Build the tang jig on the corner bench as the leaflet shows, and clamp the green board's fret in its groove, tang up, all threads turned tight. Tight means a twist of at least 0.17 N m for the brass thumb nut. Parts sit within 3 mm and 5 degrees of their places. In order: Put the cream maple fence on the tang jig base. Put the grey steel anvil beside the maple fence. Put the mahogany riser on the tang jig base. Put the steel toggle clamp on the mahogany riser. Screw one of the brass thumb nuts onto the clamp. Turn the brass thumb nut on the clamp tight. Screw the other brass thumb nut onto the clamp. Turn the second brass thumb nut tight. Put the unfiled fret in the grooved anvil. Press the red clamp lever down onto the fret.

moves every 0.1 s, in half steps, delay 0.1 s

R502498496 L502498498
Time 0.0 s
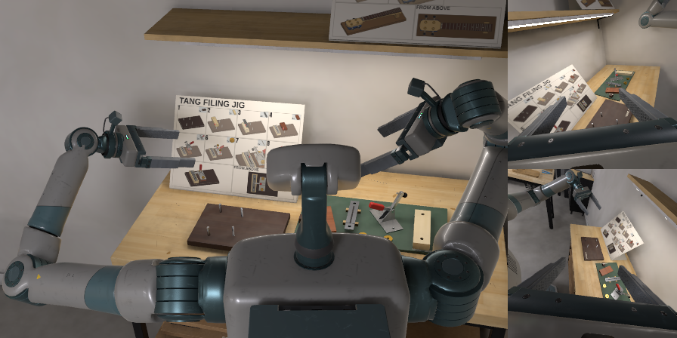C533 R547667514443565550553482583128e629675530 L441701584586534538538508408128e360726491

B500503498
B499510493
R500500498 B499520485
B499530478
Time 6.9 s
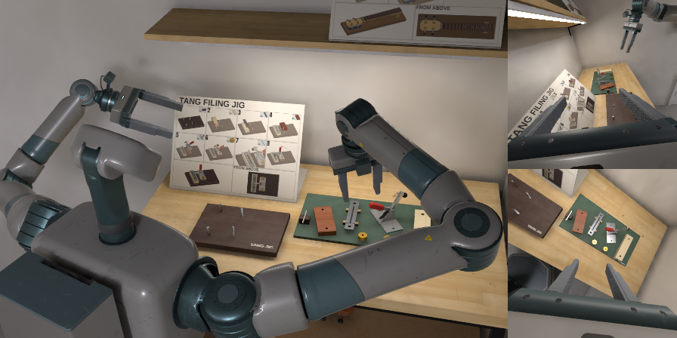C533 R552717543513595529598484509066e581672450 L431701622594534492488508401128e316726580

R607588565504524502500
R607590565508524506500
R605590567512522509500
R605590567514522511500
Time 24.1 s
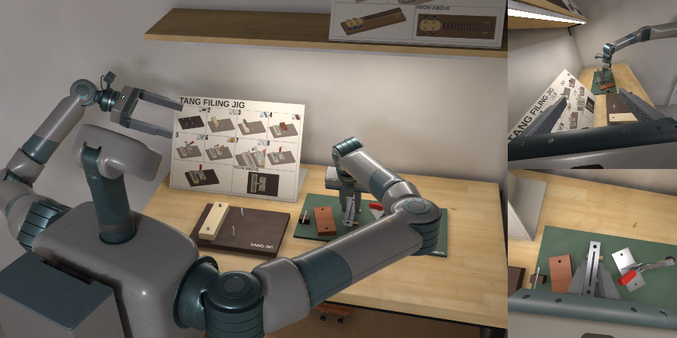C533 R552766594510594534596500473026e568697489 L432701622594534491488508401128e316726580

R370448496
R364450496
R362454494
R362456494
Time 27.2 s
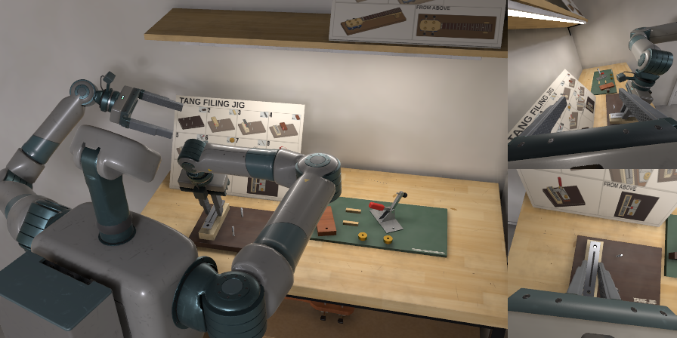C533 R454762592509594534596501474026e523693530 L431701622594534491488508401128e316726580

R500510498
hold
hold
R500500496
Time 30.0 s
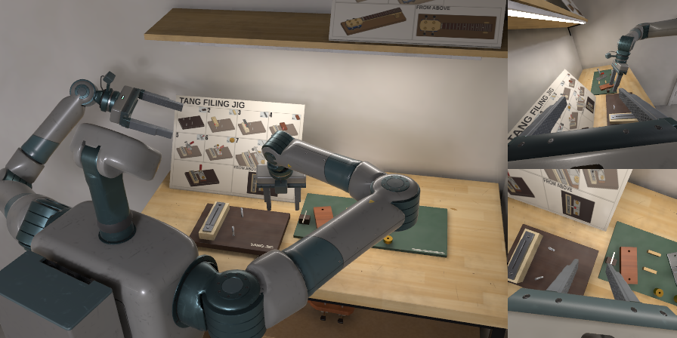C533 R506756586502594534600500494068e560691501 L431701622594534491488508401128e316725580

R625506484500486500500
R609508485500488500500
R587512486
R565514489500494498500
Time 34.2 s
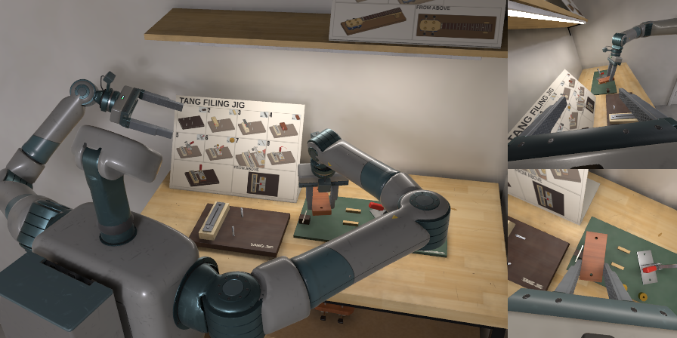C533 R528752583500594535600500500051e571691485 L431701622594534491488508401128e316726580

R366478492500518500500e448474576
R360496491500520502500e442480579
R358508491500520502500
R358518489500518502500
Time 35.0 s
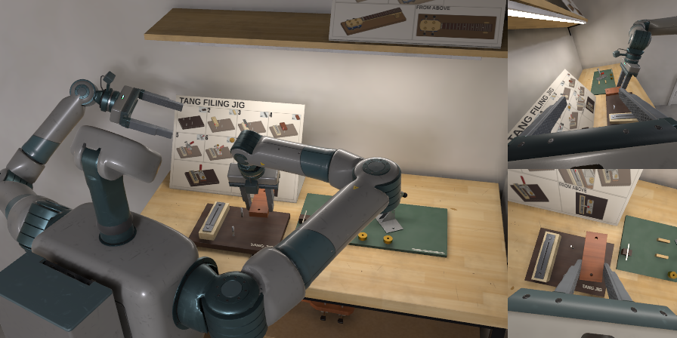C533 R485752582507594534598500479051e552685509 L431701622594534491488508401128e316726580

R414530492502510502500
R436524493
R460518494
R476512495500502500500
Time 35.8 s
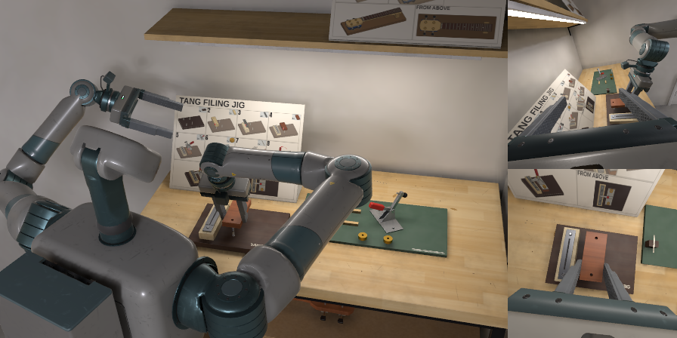C533 R469759581509594533596500473051e539690521 L431701622594534491488508401128e316726580

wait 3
R500502496
R500508496
R500512494
R500514496
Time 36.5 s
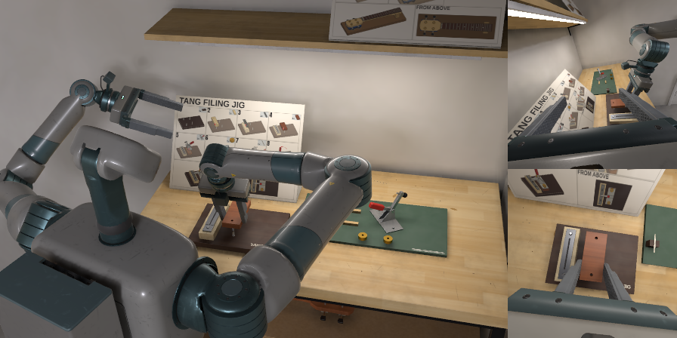C533 R468760581509594533596500473051e539690521 L431701622594534491488508401128e316726580

R500512496
R500512498
hold
hold
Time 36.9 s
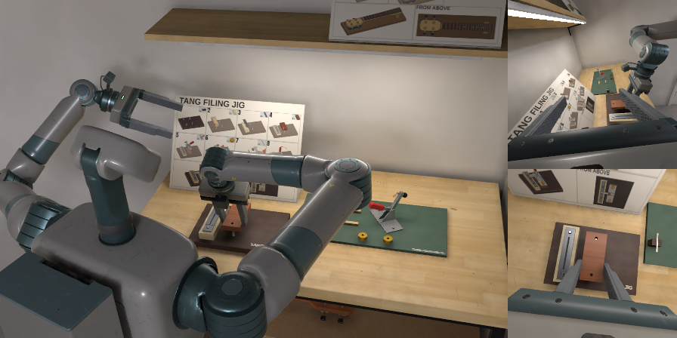C533 R468762581509594533596500473051e539692521 L431701622594534491488508401128e316726580

hold
R500498496
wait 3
R500510496
R500522496
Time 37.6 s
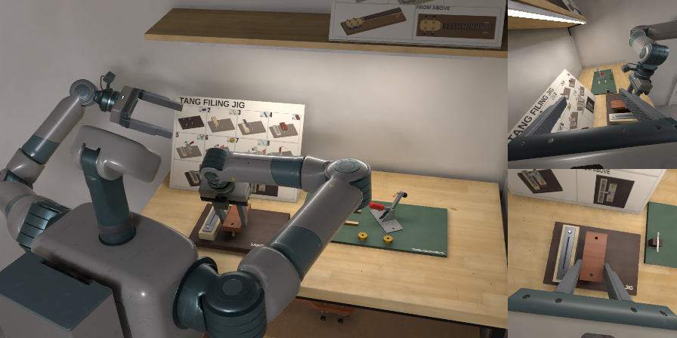C533 R468762580509594533596500473051e538692521 L431701622594534491488508401128e316726580

R500530496
R500530498
R500524498
R500518498
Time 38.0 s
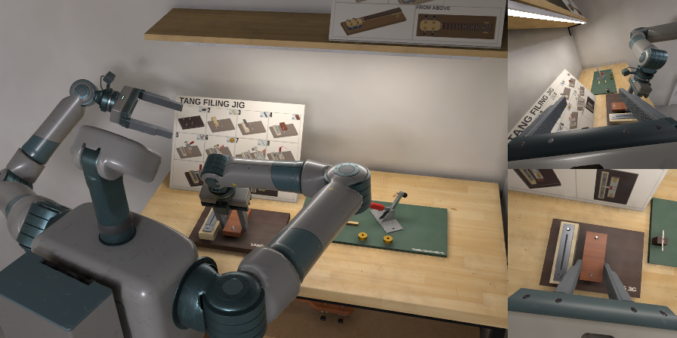C533 R468767580509594533596500473051e538695521 L431701622594534491488508401128e316726580

hold
hold
hold
hold
hold
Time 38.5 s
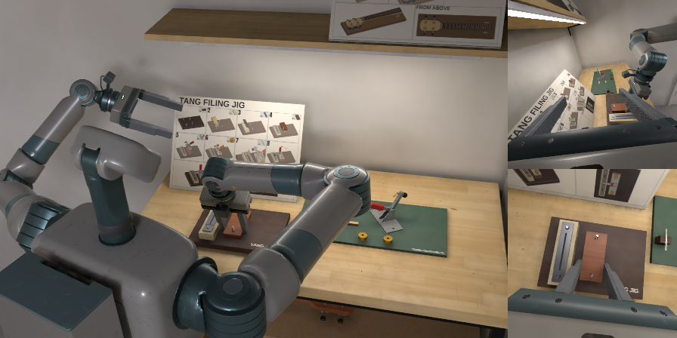C533 R468769580509594533596500473051e538697521 L431701622594534491488508401128e316726580

R500500498500500500511
Re498492502
hold
hold
hold
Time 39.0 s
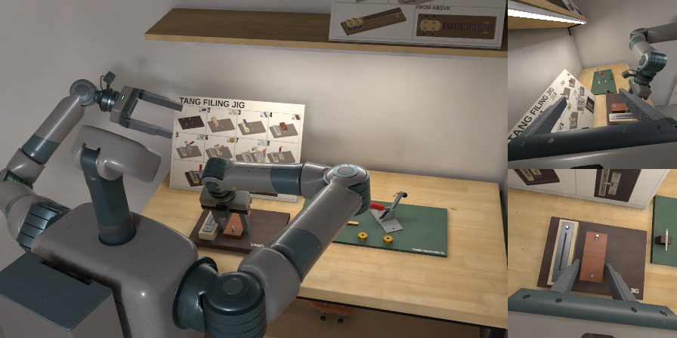C533 R468769581509594533596500473062e538696521 L431701622594534491488508401128e316726580

hold
R502476496
R506452496
R526426499502506502500
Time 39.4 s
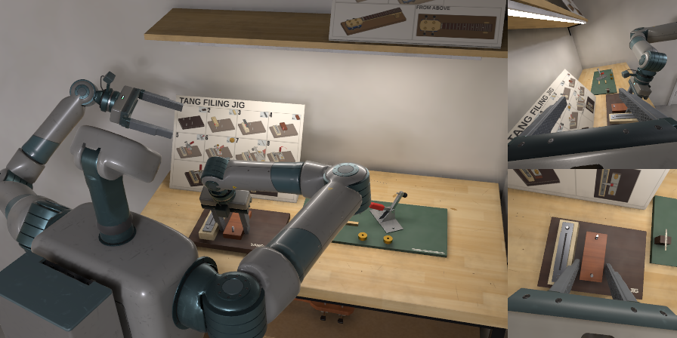C533 R468768581509594533596500473062e538695521 L431701622594534491488508401128e316726580

R554416503502514504500
R588422506504522506500
R616434509506528508500
R632444510506532510500
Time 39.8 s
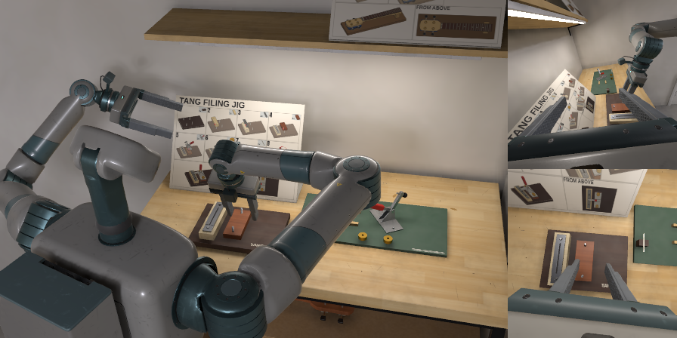C533 R477755581510594534594503466062e543689517 L431701622594534491488508401128e316726580

R640450513505536512500
R642452513503536512500
R642456511503536512500
R642460511501536512500e553490436
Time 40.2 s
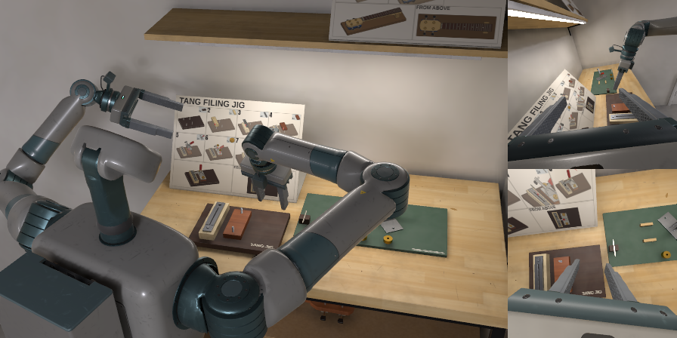C533 R499748584510593534585510449062e555687506 L431701622594534491488508401128e316726580

R644466509497536514500e547490440
R646472509495536514500
R646476509491536514500
R644482509487538515500
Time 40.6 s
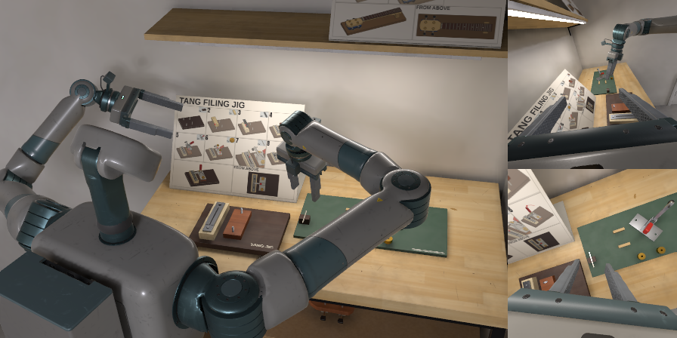C533 R522743586509595531573515433062e563685496 L431701622594534491488508401128e316726580

R644486507485538515500
R646494505481538515500
R646498505479538513500
R644500503477540513500
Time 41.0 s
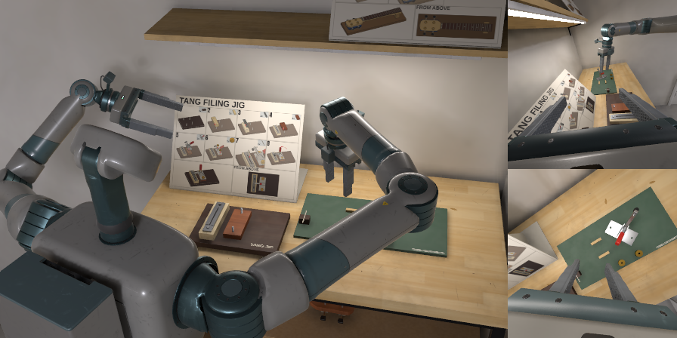C533 R545741588506598520556514418062e566685492 L431701622594534492488508401128e316726580

R642502505475540511500
R632504504478536509500
R616508503480530507500
R590512500486522503500
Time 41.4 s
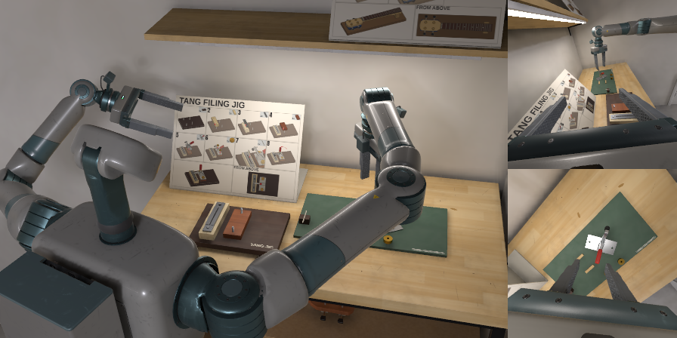C533 R568742589501600506536505407062e561684499 L431701622594534492488508401128e316726580

R566514497490514502500
R544514496
R526510497498504498500
R514506497
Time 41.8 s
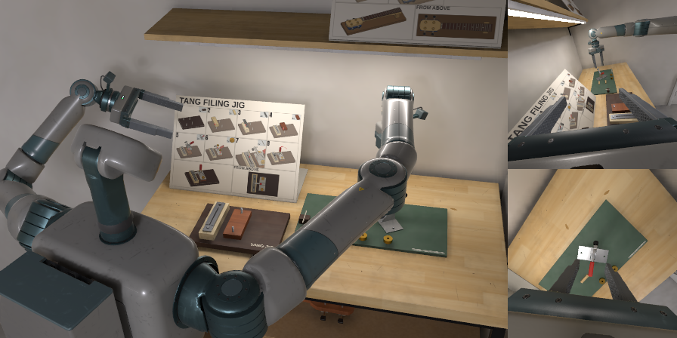C533 R578744589499600500529501404062e554685507 L431701622594534491488508401128e316726580

R506502498
hold
hold
hold
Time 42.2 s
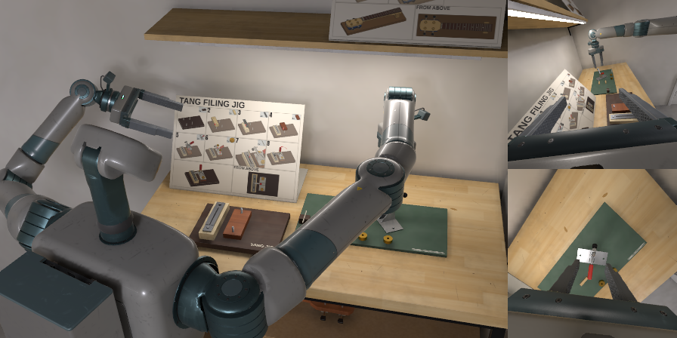C533 R580745590500600500528500404062e553685508 L431701622594534491488508401128e316726580

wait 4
R498498494
hold
hold
hold
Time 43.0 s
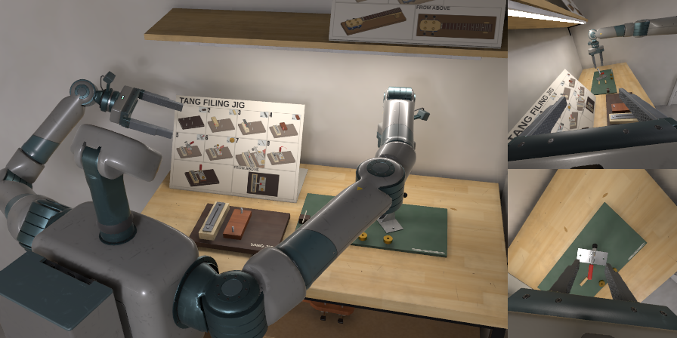C533 R580745590500600500528500404062e553685508 L431701622594534491488508401128e316726580

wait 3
R500522496500500500478
R500544494
R500570494
R500584494
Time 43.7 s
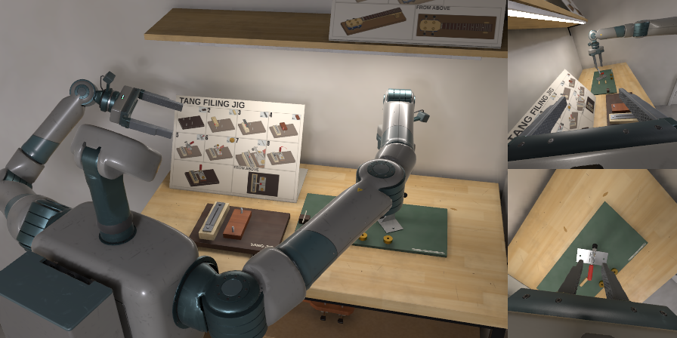C533 R580747589500600500528500404040e553686508 L431701622594534491488508401128e316726580

R498592496
R498590496
R500580496
R500566496
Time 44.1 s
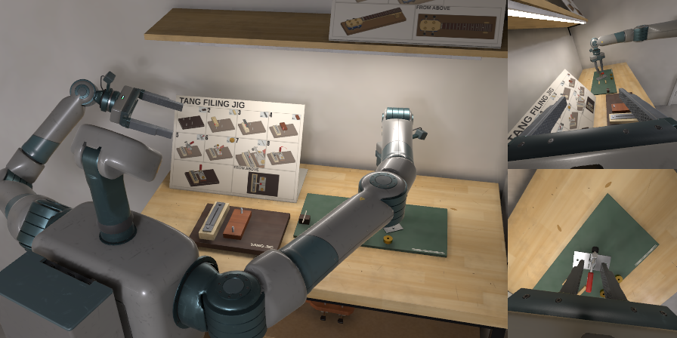C533 R580761589500600500528500404040e554694507 L431701622594534491488508401128e316726580

R500548496
R498532496
R498518496
hold
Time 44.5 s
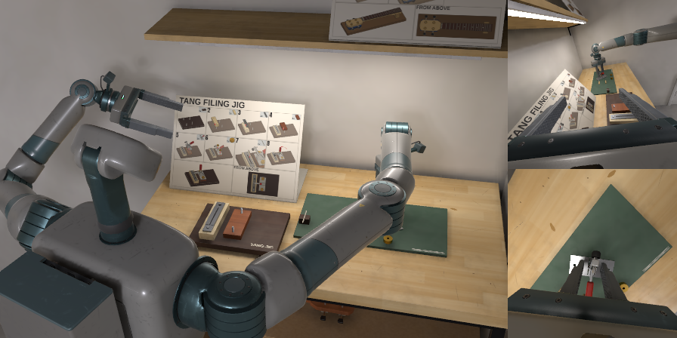C533 R580771589500600500528500404040e554699507 L431701622594534491488508401128e316726580

hold
R500498496
hold
hold
R500498496500500500460
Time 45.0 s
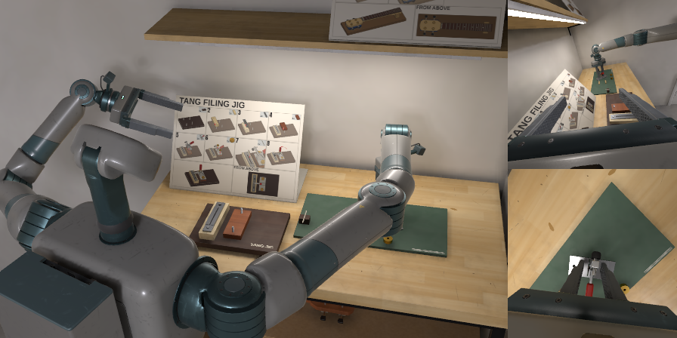C533 R580772589500600500528500404040e554700507 L431701622594534491488508401128e316726580

hold
hold
R498498496
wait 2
R494478496500496500500
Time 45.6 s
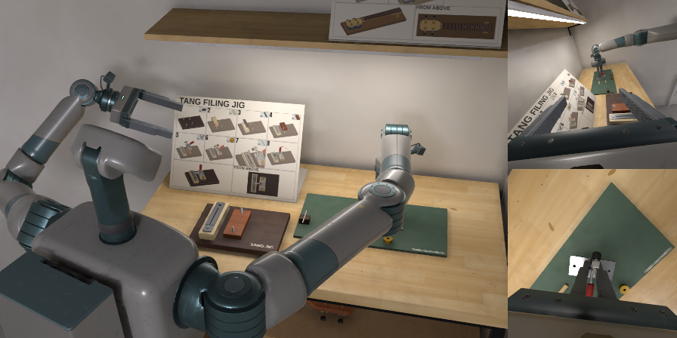C533 R580772589500600500528500404018e554700507 L431701622594534491488508401128e316726580

R484460495500490500500
R466452494500478500500
R446458493500464500500
R430468493500454500500
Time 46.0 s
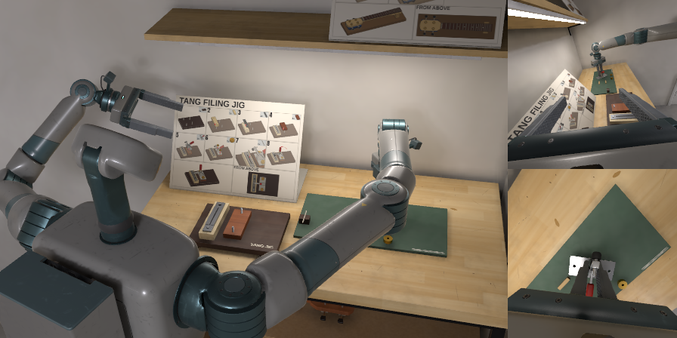C533 R577767589501600500535500406018e555698506 L431701622594534491488508401128e316726580

R424476494500448502500
R422478494500448502500
R422478494500448502500
R422478494500448502500
